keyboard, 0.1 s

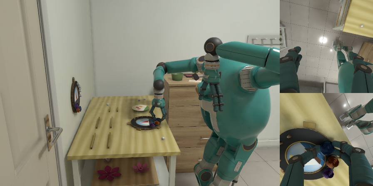R 121 588 1381, 0 100 0, 88 0 -47, 27, tips 0 -22 145, 12 23 145, -12 23 146. L 295 306 901, 1 100 0, -22 0 98, 126, tips 0 75 145, 12 -74 147, -12 -74 147. Base. Camera 619, 0 28 96, 100 0 0

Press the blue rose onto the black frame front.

R> r4 x15
